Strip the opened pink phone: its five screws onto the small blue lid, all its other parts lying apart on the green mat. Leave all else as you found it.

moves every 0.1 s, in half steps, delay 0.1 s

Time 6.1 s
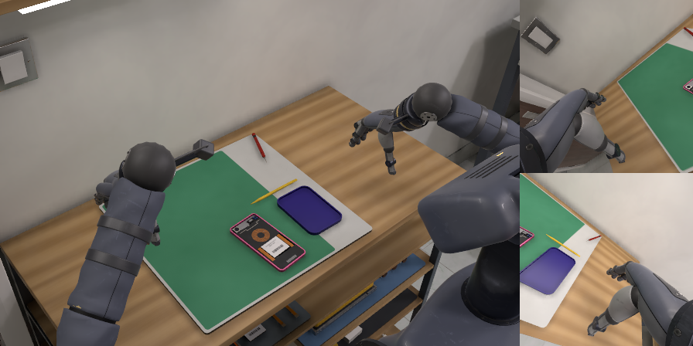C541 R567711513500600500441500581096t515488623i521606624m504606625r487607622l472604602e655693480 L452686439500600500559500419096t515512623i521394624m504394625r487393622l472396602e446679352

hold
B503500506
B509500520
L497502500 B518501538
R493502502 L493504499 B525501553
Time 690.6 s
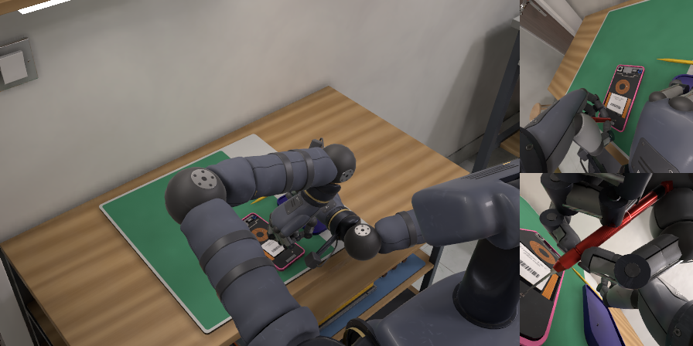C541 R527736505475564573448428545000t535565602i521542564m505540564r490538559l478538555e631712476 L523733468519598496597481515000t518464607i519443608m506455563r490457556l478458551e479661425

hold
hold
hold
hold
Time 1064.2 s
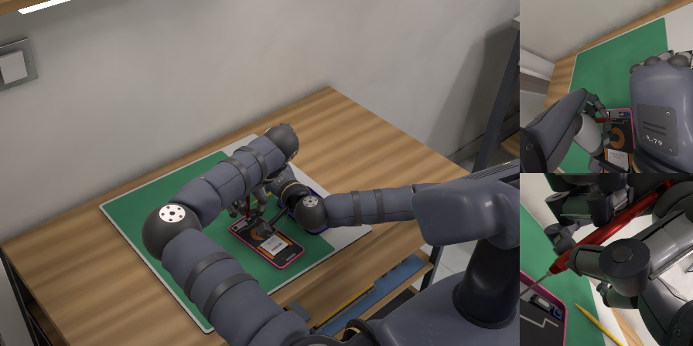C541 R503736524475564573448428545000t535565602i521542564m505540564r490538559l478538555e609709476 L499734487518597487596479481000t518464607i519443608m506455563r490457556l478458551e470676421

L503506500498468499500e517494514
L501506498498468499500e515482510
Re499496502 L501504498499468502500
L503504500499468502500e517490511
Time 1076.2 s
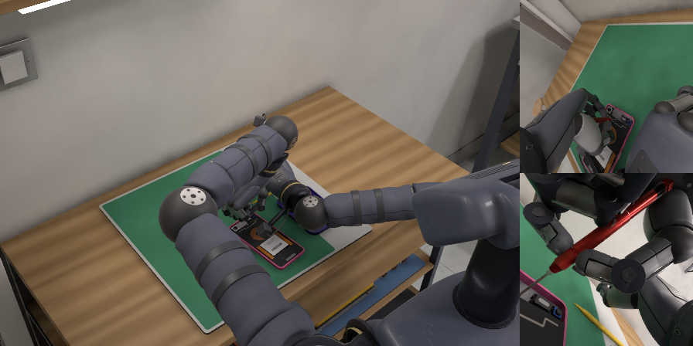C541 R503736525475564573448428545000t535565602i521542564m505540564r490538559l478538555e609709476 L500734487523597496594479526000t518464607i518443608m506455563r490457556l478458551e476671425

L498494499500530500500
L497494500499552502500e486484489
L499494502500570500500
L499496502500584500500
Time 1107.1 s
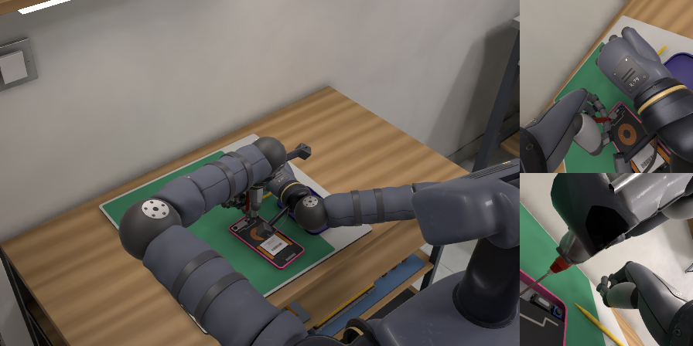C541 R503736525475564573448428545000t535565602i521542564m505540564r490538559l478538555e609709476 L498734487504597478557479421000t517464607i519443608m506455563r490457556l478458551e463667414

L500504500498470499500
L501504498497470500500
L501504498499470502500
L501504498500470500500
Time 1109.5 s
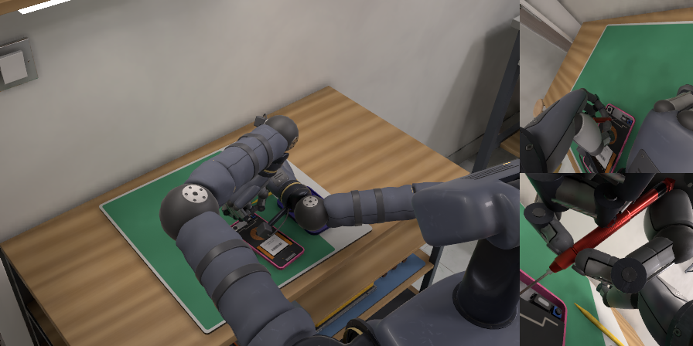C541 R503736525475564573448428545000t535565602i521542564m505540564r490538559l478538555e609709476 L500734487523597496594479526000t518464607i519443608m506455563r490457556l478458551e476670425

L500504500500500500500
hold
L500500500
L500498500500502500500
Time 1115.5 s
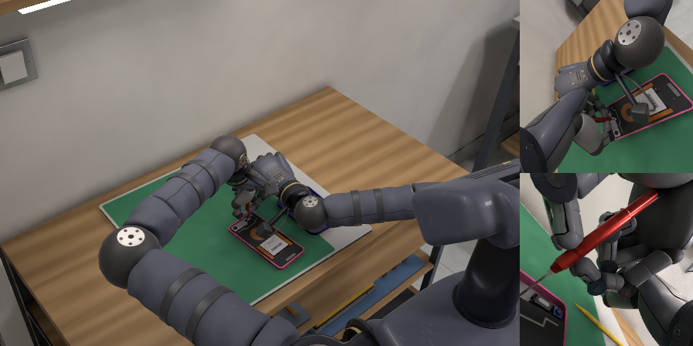C541 R503736525475564573448428545000t535565602i521542564m505540564r490538559l478538555e609709476 L498734489480597490442479421000t518464606i519443608m506455563r490457556l478458551e455674406

L498504499499470502500
L498504499500470500500
L498504499500470500500
L498504499500470500500e505486504
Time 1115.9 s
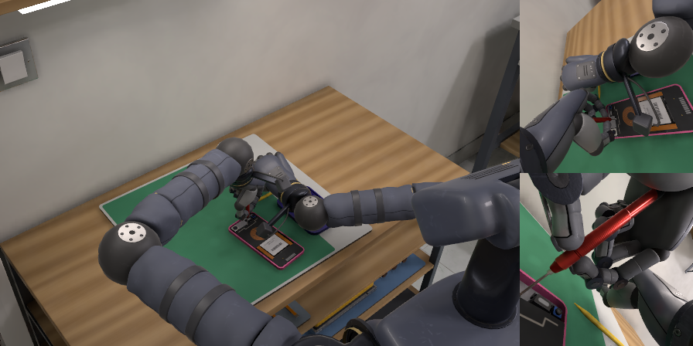C541 R503736525475564573448428545000t535565602i521542564m505540564r490538559l478538555e609709476 L498734488483597485462479410000t518464606i519443608m506455563r490457556l478458551e456672406

L500504500499470502500
L500504500499476502500
L498504499500484500500
L498504499500492500500
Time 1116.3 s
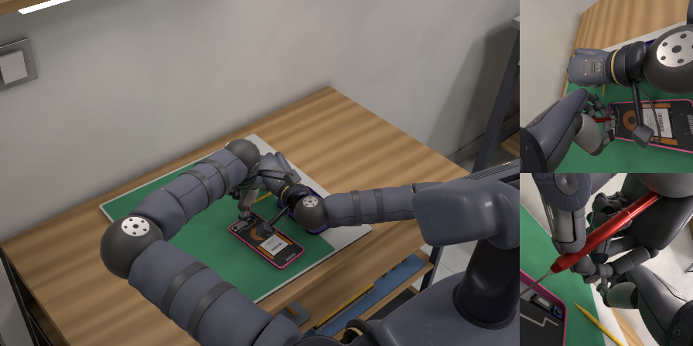C541 R503736525475564573448428545000t535565602i521542564m505540564r490538559l478538555e609709476 L498734488486597482481479404000t518464606i519443608m506455563r490457556l478458551e457670407

hold
hold
hold
L500504500499496502500
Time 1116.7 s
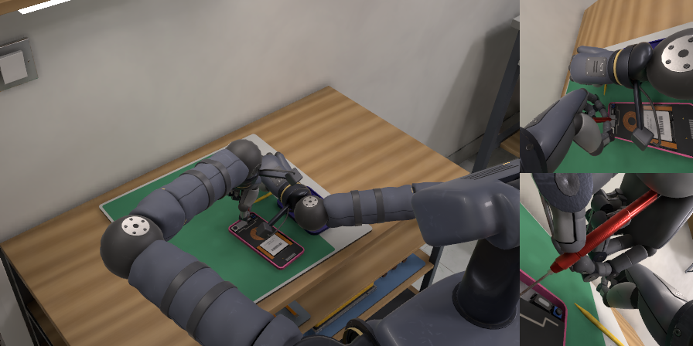C541 R503736525475564573448428545000t535565602i521542564m505540564r490538559l478538555e609709476 L498734488487597481485479403000t518464606i519443608m506455563r490457556l478458551e457669407

L500504500499490502500
L498504499500484500500
L498504499500480500500
L498504499500476500500
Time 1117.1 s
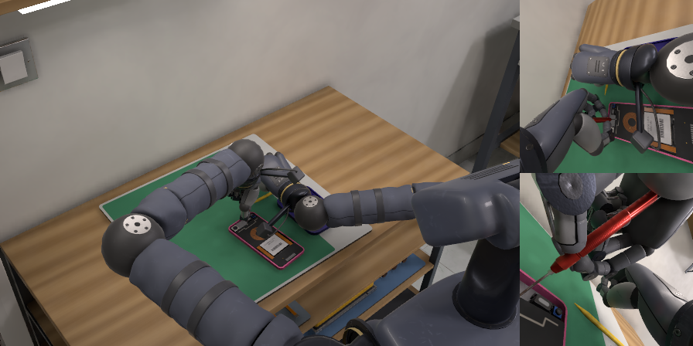C541 R503736525475564573448428545000t535565602i521542564m505540564r490538559l478538555e609709476 L498734488488597480491479403000t518464606i519443608m506455563r490457556l478458551e457669407

L500504500499472502500
L500504500499470502500
L498504499500470500500
L500504497500470500500e510494510
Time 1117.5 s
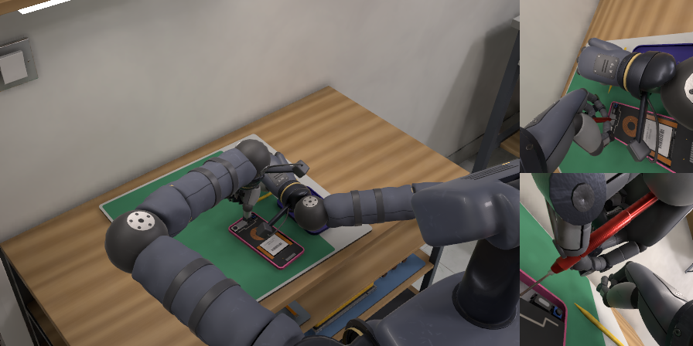C541 R503736525475564573448428545000t535565602i521542564m505540564r490538559l478538555e609709476 L498734488492597478511479403000t518464606i519443608m506455563r490457556l478458551e458668409

L500504497499470502500
L500504500499470502500
L500504500500470500500
L500504497500468500500
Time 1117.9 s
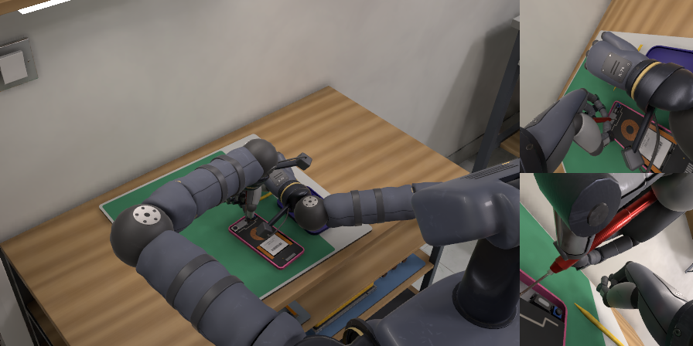C541 R503736525475564573448428545000t535565602i521542564m505540564r490538559l478538555e609709476 L498734487497597477532479408000t518464606i519443608m506455563r490457556l478458551e460667411

L500504497500468500500e513494513
L501504498499470502500
L501504498497470500500
L501504498498470499500
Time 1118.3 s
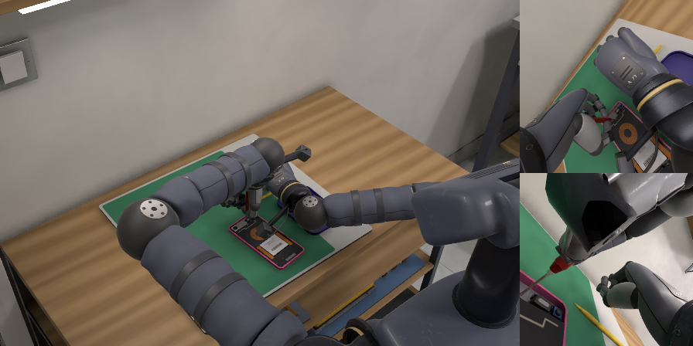C541 R503736525475564573448428545000t535565602i521542564m505540564r490538559l478538555e609709476 L498734487502597477553480417000t518464606i519443608m506455563r490457556l478458551e463666413

L501504498500470500500
L501504498500470500500
L501504498499470502500
L501504498497470500500
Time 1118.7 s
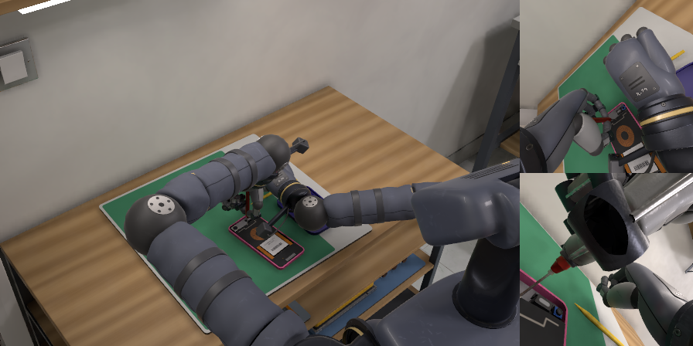C541 R503736524475564573448428545000t535565602i521542564m505540564r490538559l478538555e609709476 L498734487508597479570479431000t518464606i519443608m506455563r490457556l478458551e465666415

L501504498498468499500e514496511
L501504498500468500500
L501504498499470502500
L501504498499470502500
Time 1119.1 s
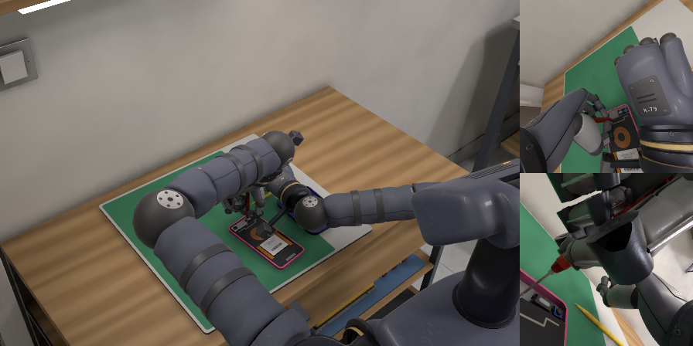C541 R503736524475564573448428545000t535565602i521542564m505540564r490538559l478538555e609709476 L499734487513597481584479449000t518464606i519443608m506455563r490457556l478458551e468666418

L501504498498470499500
L501504498498470499500
L501504498500470500500
L501504498500470500500
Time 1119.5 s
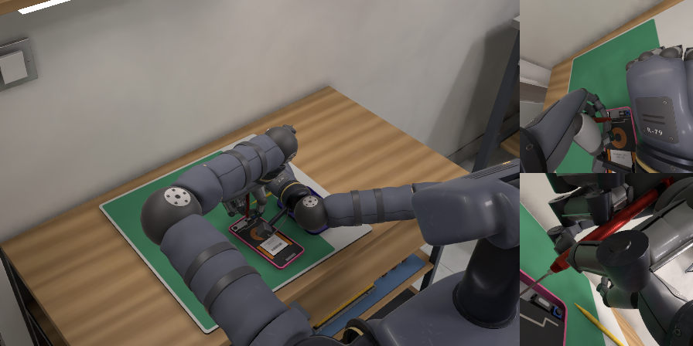C541 R503736525475564573448428545000t535565602i521542564m505540564r490538559l478538555e609709476 L499734487517597484593479469000t518464606i519443608m506455563r490457556l478458551e470667420

L501504498500470500500
L501504498497468500500
L501504498497468500500e517504514
L501504498500470500500
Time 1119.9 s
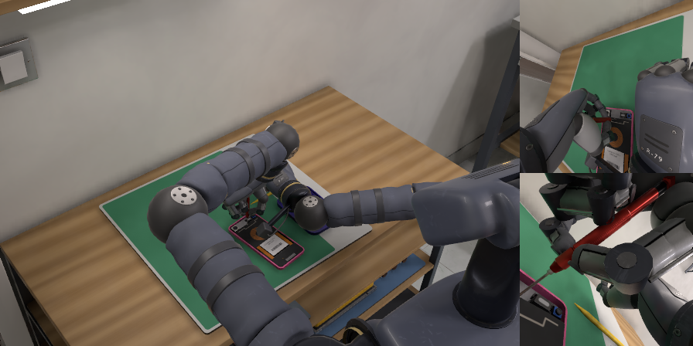C541 R503736525475564573448428545000t535565602i521542564m505540564r490538559l478538555e609709476 L499734487520597488597479491000t518464606i519443608m506455563r490457556l478458551e473668422

L501504498500470500500
L501504498498470499500
L503504500498470499500
L503504500500476500500
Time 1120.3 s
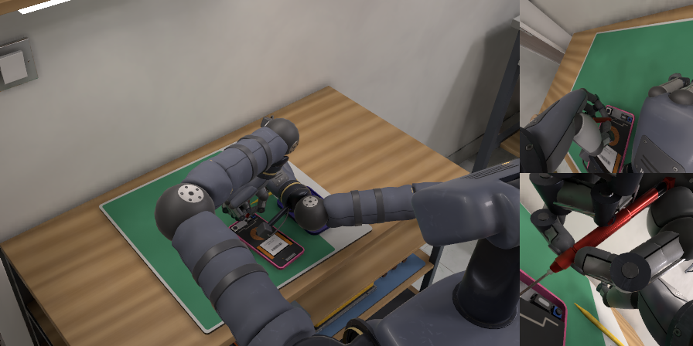C541 R503736525475564573448428545000t535565602i521542564m505540564r490538559l478538555e609709476 L500734487523597494596479516000t518464606i519443608m506455563r490457556l478458551e475669425

L501504498499484502500
hold
L500504500498498499500
hold
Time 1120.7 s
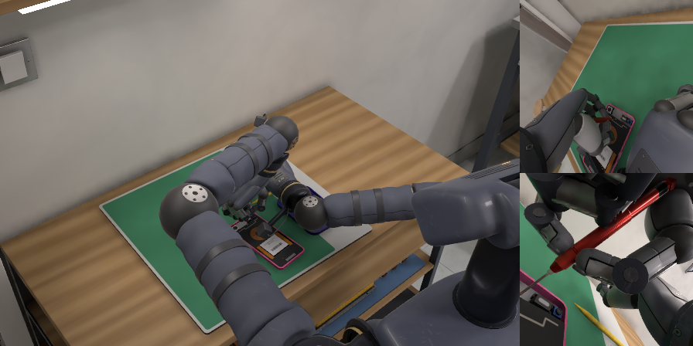C541 R503736525475564573448428545000t535565602i521542564m505540564r490538559l478538555e609709476 L500734487522597496594479526000t518464606i519443608m506455563r490457556l478458551e476670425

hold
hold
L500500500
L500498500500502500500
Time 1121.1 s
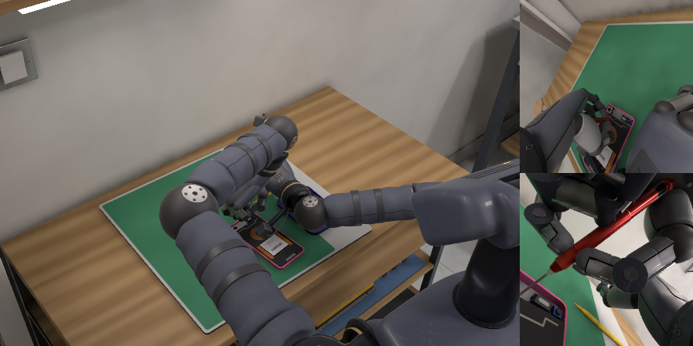C541 R503736525475564573448428545000t535565602i521542564m505540564r490538559l478538555e609709476 L500734487523597496594479526000t518464606i519443608m506455563r490457556l478458551e476670425

L500496500500514500500e497486495
L498494499498530499500
L498492499498552499500
L497494500500572500500
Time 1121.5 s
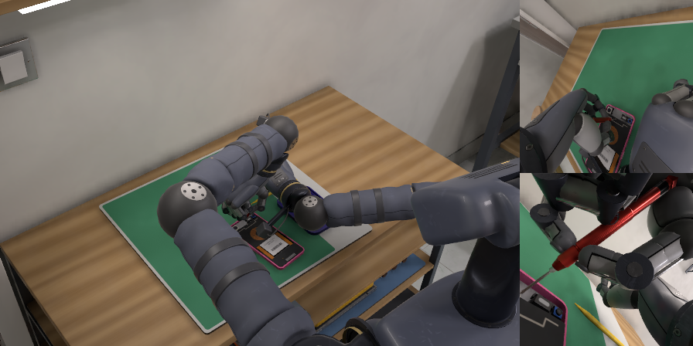C541 R503736525475564573448428545000t535565602i521542564m505540564r490538559l478538555e609709476 L499733487523597493596479516000t518464606i519443608m506455563r490457556l478458551e475668424

L496498502502586501500
L497500503500594500500e466488469
L499498502500596500500
L499498502500598500500
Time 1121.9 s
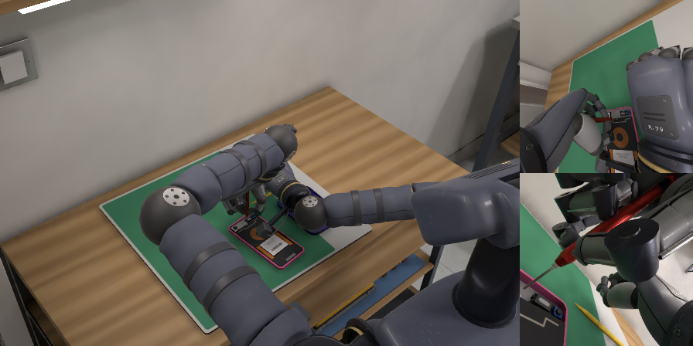C541 R503736525475564573448428545000t535565602i521542564m505540564r490538559l478538555e609709476 L499733487514597481587479456000t518464606i519443608m506455563r490457556l478458551e469666419

L500500503500598500500e462504464
L499500504500598500500
L500500503500598500500e467510465
L502500501501598498500
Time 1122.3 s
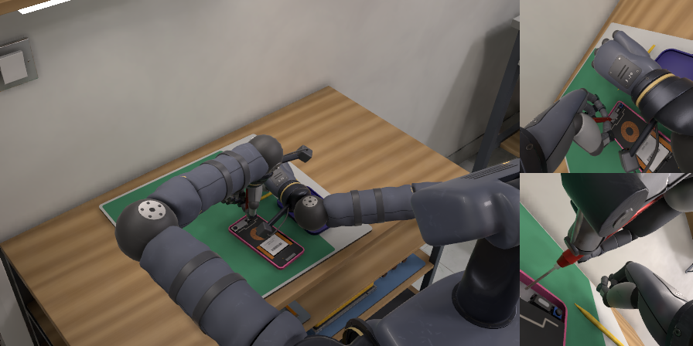C541 R503736525475564573448428545000t535565602i521542564m505540564r490538559l478538555e609709476 L498733487497597476535479409000t518464606i519443608m506455563r490457556l478458551e461667411

L500500503501598498500
L500500503500598500500
L503500503500598500500e492524494
L503500503500598500500
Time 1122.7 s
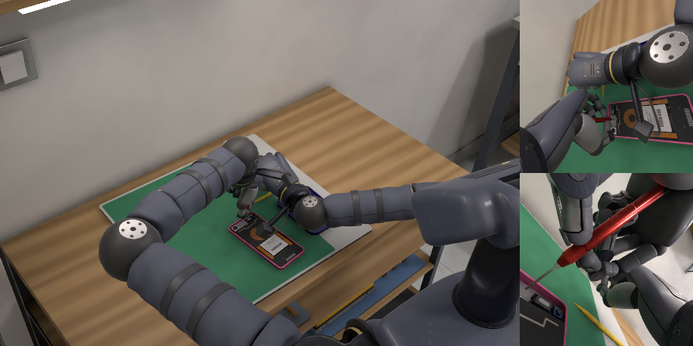C541 R503736525475564573448428545000t535565602i521542564m505540564r490538559l478538555e609709476 L498733488482597484464479409000t518464606i519443608m506455563r490457556l478458551e456671406

L503500500500600500500t501492496i500506497
L504502498500598500500
L503502500500586500500e519520524
L503502500500574500500
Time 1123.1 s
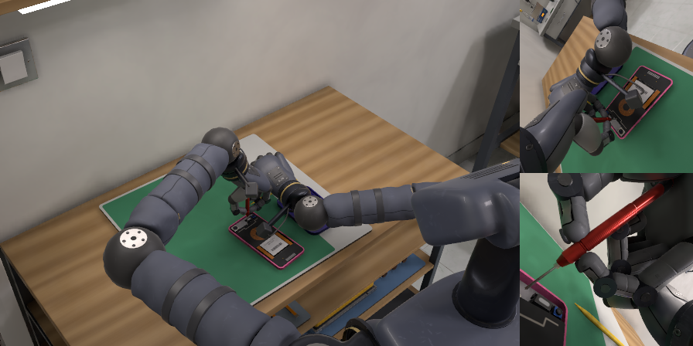C541 R503736525475564573448428545000t535565602i521542564m505540564r490538559l478538555e609709476 L498733489476597500413479456000t518464606i518443608m506455563r490457556l478458551e457678408

L503502500500554500500
L503502500500536500500
L500502500
L500502500500500500500
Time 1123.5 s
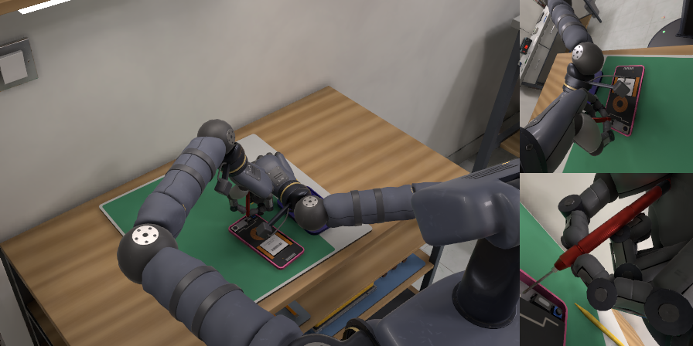C541 R503736525475564573448428545000t535565602i521542564m505540564r490538559l478538555e609709476 L499733489479597510402479496000t518464606i518443608m506455563r490457556l478458551e461680413

L498500499500492500500
L498500499502490501500
L499500502502488501500
L500502500500488500500
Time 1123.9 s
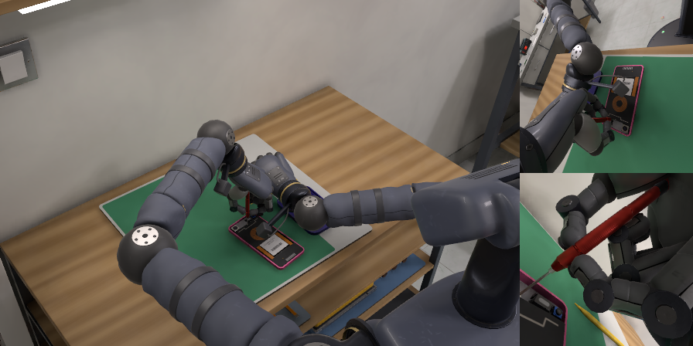C541 R503736525475564573448428545000t535565602i521542564m505540564r490538559l478538555e609709476 L499734489478597510402479493000t518464606i518443608m506455563r490457556l478458551e460680412

L500502500500488500500e494494495
L500502500500488500500
L500502500500488500500
L500502500500488500500
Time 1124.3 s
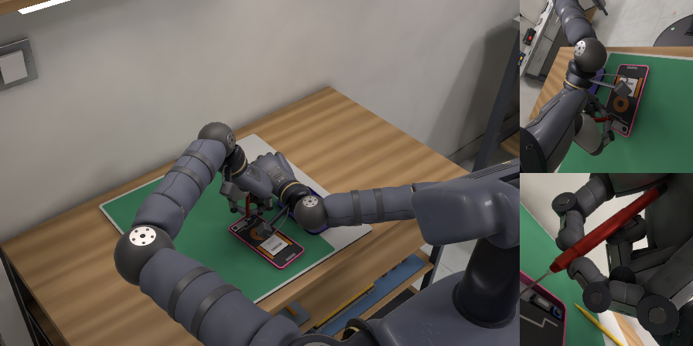C541 R503736525475564573448428545000t535565602i521542564m505540564r490538559l478538555e609709476 L499734489478597508403479485000t518464606i518443608m506455563r490457556l478458551e460680411

hold
hold
hold
L500502500500496500500
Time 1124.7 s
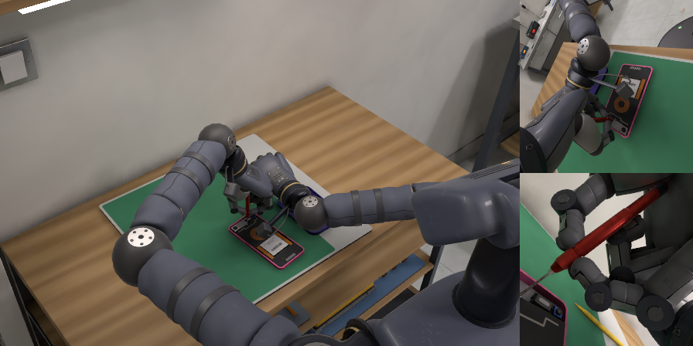C541 R503736525475564573448428545000t535565602i521542564m505540564r490538559l478538555e609709476 L498734489477597506404479479000t518464606i518443608m506455563r490457556l478458551e459679411

L500504500500490500500
L498504499500486500500
L497504500500480500500
L497504500500474500500
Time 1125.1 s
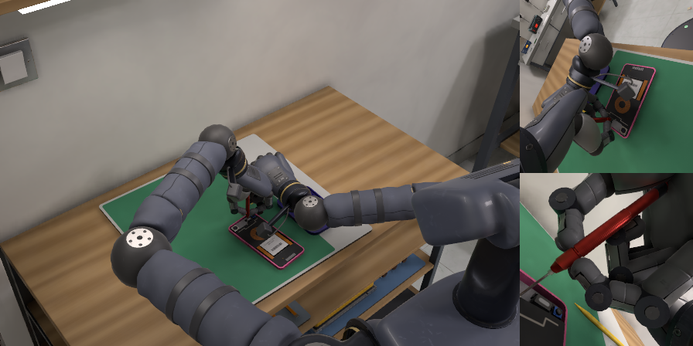C541 R503736525475564573448428545000t535565602i521542564m505540564r490538559l478538555e609709476 L498734489477597505406479473000t518464606i518443608m506455563r490457556l478458551e458679410

L497504500500472500500
L498504499500470500500e494486492
L500504500500470500500
L497504500500470500500
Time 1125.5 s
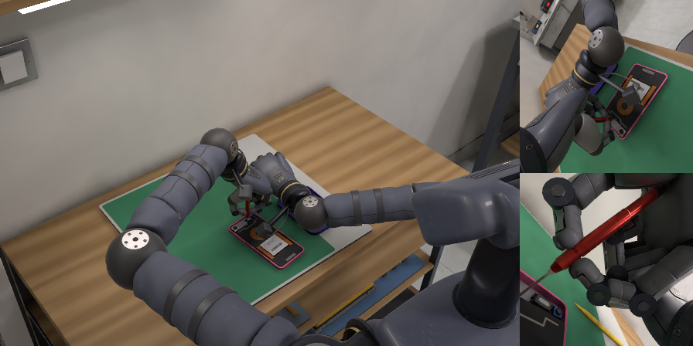C541 R503736525475564573448428545000t535565602i521542564m505540564r490538559l478538555e609709476 L498734489476597500413479455000t518464606i518443608m506455563r490457556l478458551e457678408

L497504500500470500500
L497504500500468500500
L498504499500468500500
L498504499500470500500
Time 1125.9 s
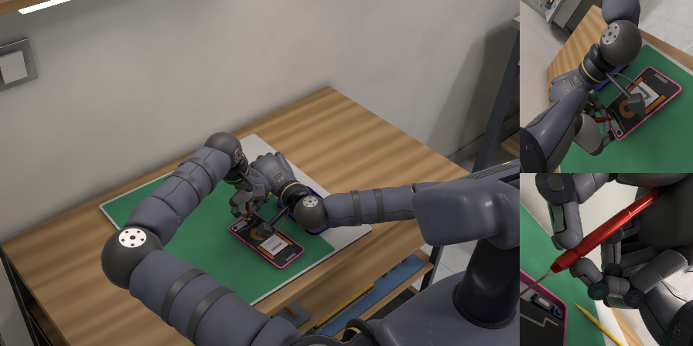C541 R503736524475564573448428545000t535565602i521542564m505540564r490538559l478538555e609709476 L498734489477597495426479436000t518464606i518443608m506455563r490457556l478458551e456676407

L498504499500470500500
L498504499500470500500
L500504500499470502500e503486503
L499504502499470502500
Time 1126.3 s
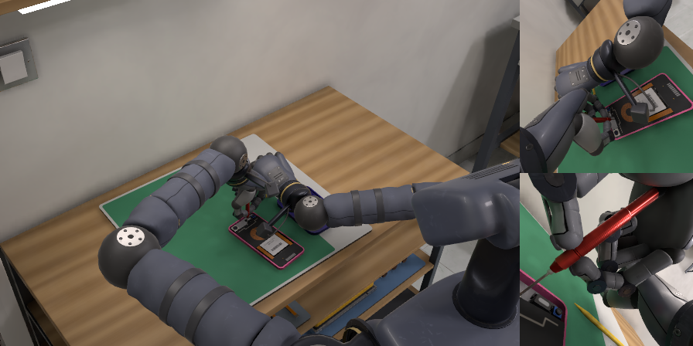C541 R503736525475564573448428545000t535565602i521542564m505540564r490538559l478538555e609709476 L498734488479597490442480421000t518464606i518443608m506455563r490457556l478458551e455674406

L498504499500470500500
L498504499500468500500
L498504499500468500500
L498504499500470500500e505486504
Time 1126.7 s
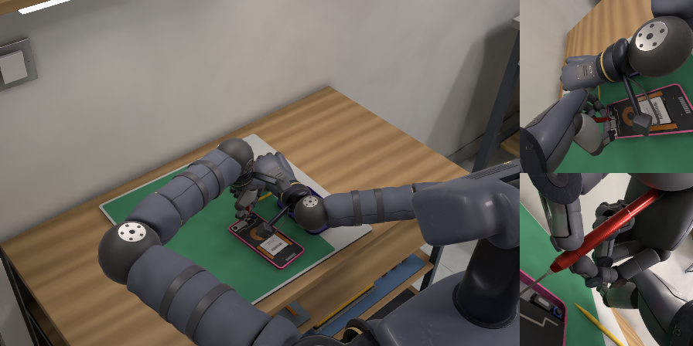C541 R503736525475564573448428545000t535565602i521542564m505540564r490538559l478538555e609709476 L498734488483597485464479409000t518464606i518443608m506455563r490457556l478458551e456671406

L498504499500472500500
L500504500499476502500
L500504500499482502500
hold
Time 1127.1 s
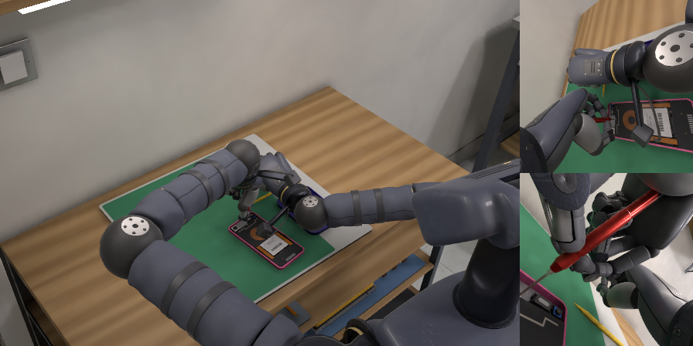C541 R503736525475564573448428545000t535565602i521542564m505540564r490538559l478538555e609709476 L498734488485597482481479404000t518464606i518443608m506455563r490457556l478458551e457669407

hold
hold
L500500500
L500496500500502500500
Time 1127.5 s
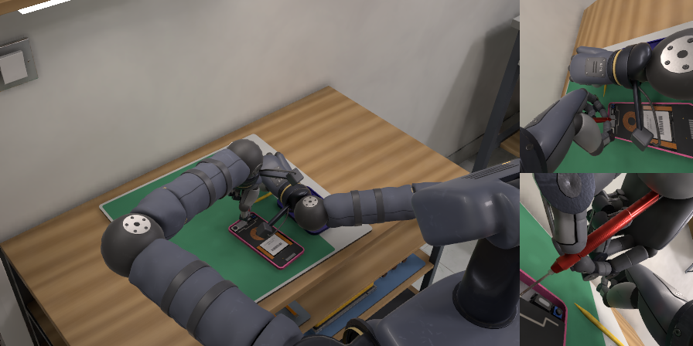C541 R503736524475564573448428545000t535565602i521542564m505540564r490538559l478538555e609709476 L498734488486597481485479403000t518464606i518443608m506455563r490457556l478458551e457669407

L500496500500512500500
L500494500500528500500
L502494501500548500500
L502496501500564500500
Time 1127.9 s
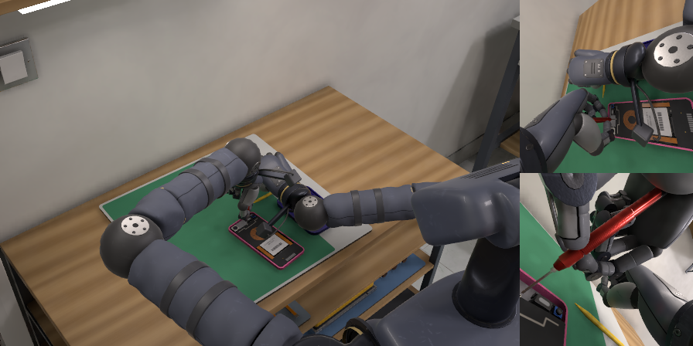C541 R503736525475564573448428545000t535565602i521542564m505540564r490538559l478538555e609709476 L498733488484597483475479406000t518464606i518443608m506455563r490457556l478458551e456669407

L502498501500576500500
L502498501500586500500e504522508
L503500500500590500500
L504502501500588500500
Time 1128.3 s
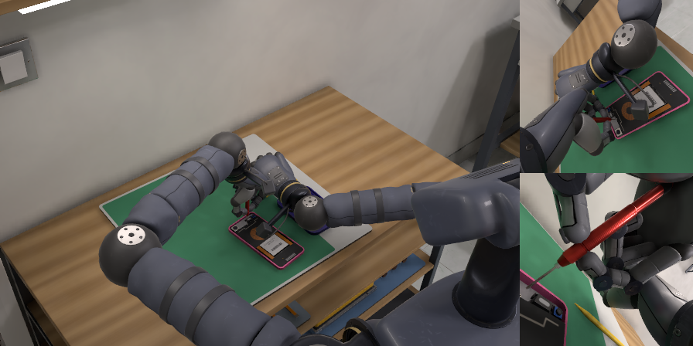C541 R503736525475564573448428545000t535565602i521542564m505540564r490538559l478538555e609709476 L498733489477597493429479433000t518464606i518443608m506455563r490457556l478458551e456674407

L503502500500578500500t499492496
L503502500500566500500
L501502498500550500500e515506520
L501502498500534500500
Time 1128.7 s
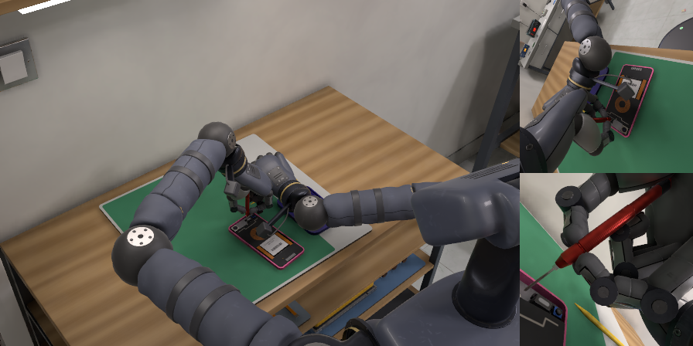C541 R503736525475564573448428545000t535565602i521542564m505540564r490538559l478538555e609709476 L498733489478597507404479484000t517464607i518443608m506455563r490457556l478458551e460679411

Lt501493497
L500502500500500500500t501494497i501504497
L499500502500492500500
L500500500500490500500
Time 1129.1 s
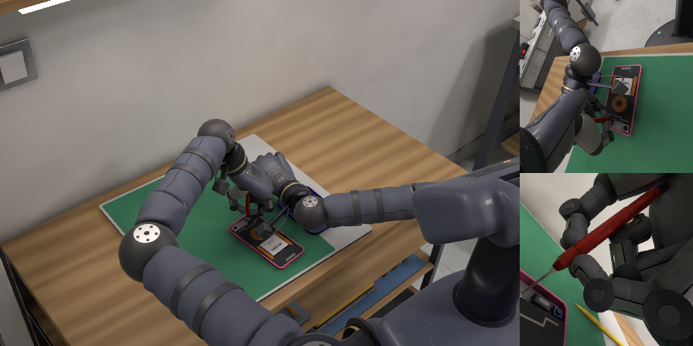C541 R503736525475564573448428545000t535565602i521542564m505540564r490538559l478538555e609708476 L499734489479597510402479498000t517464607i518443608m506454563r490457556l478458551e461680413

L500500500500488500500
L500502500500486500500
L500502500500486500500
L500500500500488500500
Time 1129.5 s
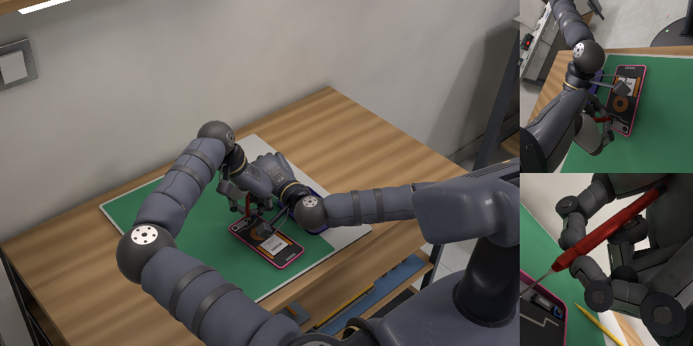C541 R503736525475564573448428545000t535565602i521542564m505540564r490538559l478538555e609708476 L499734489478597508403479489000t517464607i519443607m506455563r490457556l478458551e460680412

L498502499500488500500
L500502500502490501500
L500502500502494501500
L500502500500498500500
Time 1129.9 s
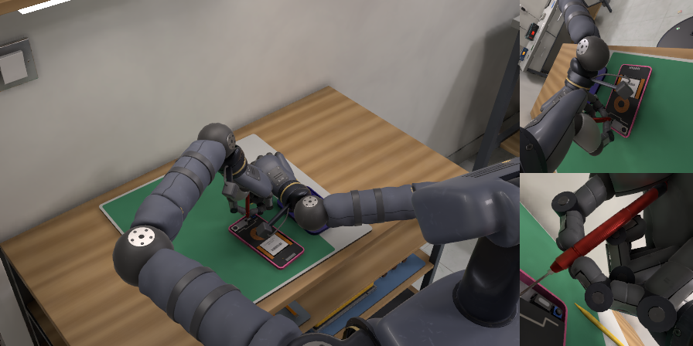C541 R503736525475564573448428545000t535565602i521542564m505540564r490538559l478538555e609708476 L499734489477597507404479480000t517464607i519443607m506455563r490457556l478458551e459679411

hold
Lt500493496i501505498
Lt501492496i501506498
hold
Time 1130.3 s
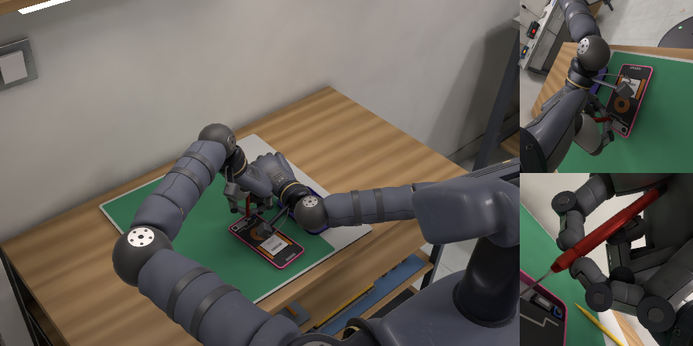C541 R503736525475564573448428545000t535565602i521542564m505540564r490538559l478538555e609708476 L498734489477597506404479479000t517464607i519443607m506455563r490457556l478458551e459679411

hold
hold
hold
L498504499500496500500
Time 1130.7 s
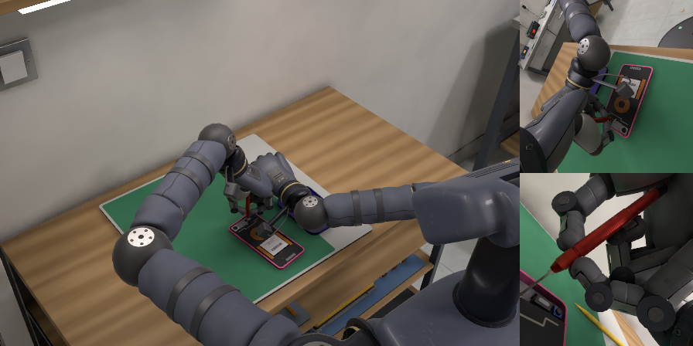C541 R503736525475564573448428545000t535565602i521542564m505540564r490538559l478538555e609708476 L499734489477597506404479479000t517464607i519443608m506455563r490457556l478458551e459679411

L498504499500490500500
L497504500500484500500
Re499500502 L499506502500480500500e497490495
L498506499499476502500
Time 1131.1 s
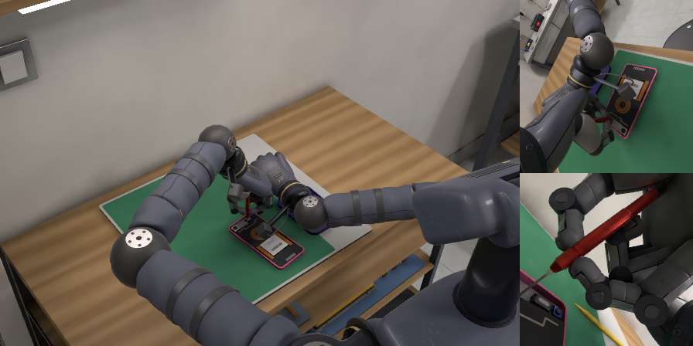C541 R503736525475564573448428545000t535565602i521542564m505540564r490538559l478538555e609708476 L498734489477597505407479471000t518464607i519443607m506455563r490457556l478458551e458679410

L498504499499472502500
L497506500500470500500
L497506500500470500500
L498504499500470500500
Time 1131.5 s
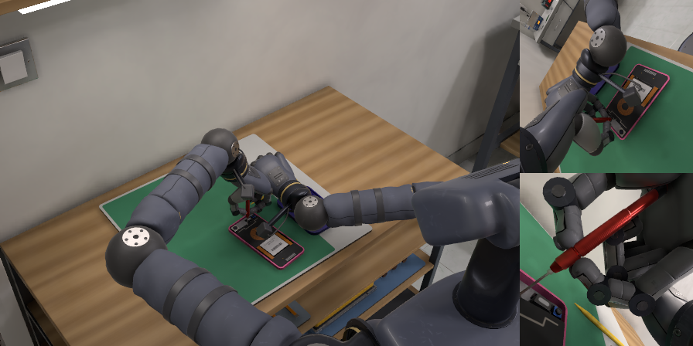C541 R503736525475564573448428545000t535565602i521542564m505540564r490538559l478538555e609708476 L498734489476597499415479452000t518464607i519443608m506455563r490457556l478458551e457677408

L498506499500470500500
L497506500500470500500
L497504500500468500500
L498504499500468500500e498484496
